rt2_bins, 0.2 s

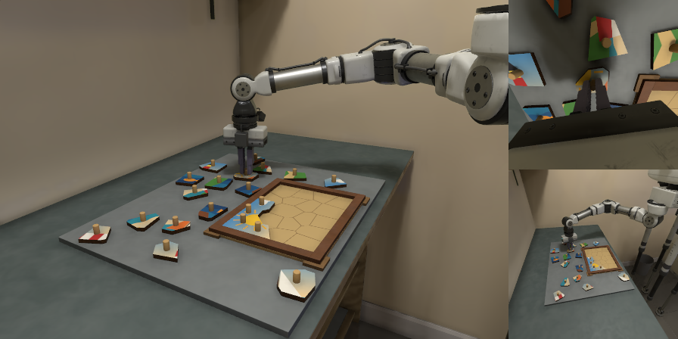R 794 -156 38, 0 0 -100, -97 -25 0, 10. Base. Camera 294 650 390, 48 -81 -35, -86 -50 -1

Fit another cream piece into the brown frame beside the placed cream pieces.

0 128 128 138 128 128 128 255 128 128 128
